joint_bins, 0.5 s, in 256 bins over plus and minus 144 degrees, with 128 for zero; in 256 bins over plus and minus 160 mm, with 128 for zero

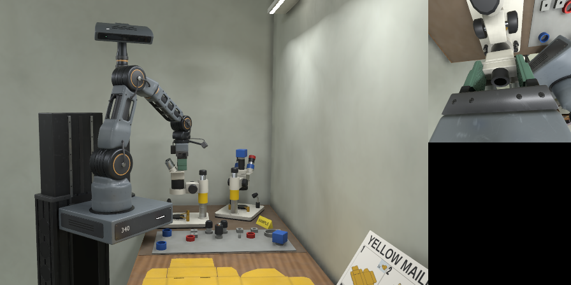R joints -89 9 117 -1 53 48, 72 382 1054, 2 1 -100, 65 -76 0, 58. Torso joints 546. Base. Camera 1131 -918 1306, -56 82 -9, 82 57 1

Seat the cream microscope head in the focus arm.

128 130 129 128 125 128 130 128 128 128 128
